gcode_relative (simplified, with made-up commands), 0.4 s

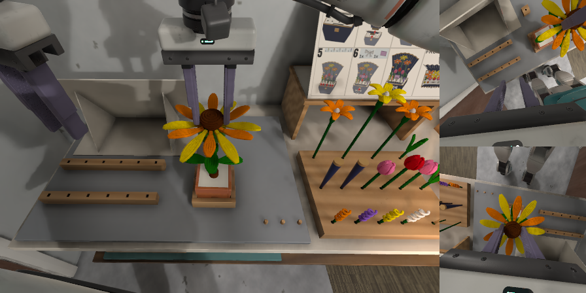R 442 86 1063, 0 0 -100, -18 98 0, 47. L 335 300 1103, 0 0 -100, -17 -98 0, 38. Base. Head 11 50. Camera 146 14 1332, 64 12 -76, 18 -98 0

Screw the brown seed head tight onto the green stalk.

T1 G91 G1 X0.0 Y0.0 Z0.0 A0.0 B0.0 C-48.1 S36.8
